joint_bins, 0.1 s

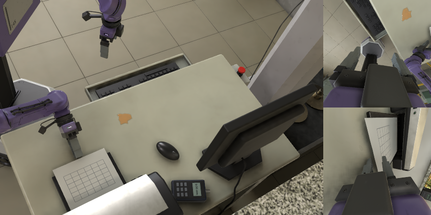R joints 68 66 77 119 -28 109 173, 504 -382 28, 61 -61 -50, 35 -36 87, 30. L joints 149 -10 35 82 12 -79 61, 489 -16 257, 0 0 -100, 0 -100 0, 94. Torso joints 723. Camera 729 -917 1325, 2 55 -84, 95 25 18

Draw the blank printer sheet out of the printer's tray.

128 129 129 125 131 123 129 81 128 128 128 128 128 128 128 255 128
